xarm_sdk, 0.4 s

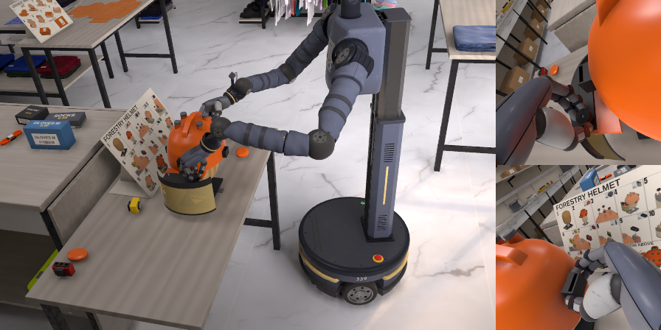R 610 109 225, 22 88 -42, 97 -24 0, 29, tips 14 24 124, 22 68 125, 4 69 125, -10 43 56, -22 42 51. L 630 410 196, 5 -4 -100, -100 -6 -5, 15, tips 20 -33 124, 24 -67 126, 5 -60 124, -10 -40 59, -21 -40 54. Base. Camera 341 1726 1163, 6 -81 -58, -100 -1 -9
right.set_servo_cartesian([609.7, 108.6, 225.1, 179.7, -65.0, 76.3])
right.set_gripper_position(260)
right.move_thumb(13.6, 24.2, 124.2)
right.move_index(22.2, 68.5, 125.3)
right.move_middle(4.0, 68.6, 125.1)
right.move_ring(-10.3, 43.1, 55.9)
right.move_little(-22.1, 42.0, 50.7)
left.set_servo_cartesian([629.6, 410.4, 196.4, -177.2, -2.6, -86.7])
left.set_gripper_position(135)
left.move_thumb(19.9, -33.2, 123.6)
left.move_index(23.6, -67.3, 125.8)
left.move_middle(5.3, -59.6, 124.1)
left.move_ring(-9.6, -40.1, 58.8)
left.move_little(-21.1, -39.6, 53.5)
base.move(0.0, 0.0, 0.0)

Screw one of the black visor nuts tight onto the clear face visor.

right.set_servo_cartesian([609.6, 108.3, 224.6, 179.9, -64.9, 76.3])
right.set_gripper_position(127)
right.move_thumb(16.6, 67.3, 104.2)
right.move_index(21.0, 44.5, 117.3)
right.move_middle(4.7, 46.5, 115.1)
right.move_ring(-10.7, 42.5, 55.7)
right.move_little(-21.7, 42.0, 50.6)
left.set_servo_cartesian([629.4, 407.6, 196.6, -177.5, -3.0, -93.9])
left.set_gripper_position(0)
left.move_thumb(16.4, -57.6, 114.2)
left.move_index(21.1, -45.4, 118.6)
left.move_middle(5.7, -51.6, 121.5)
left.move_ring(-10.0, -41.4, 56.5)
left.move_little(-21.3, -41.4, 51.0)
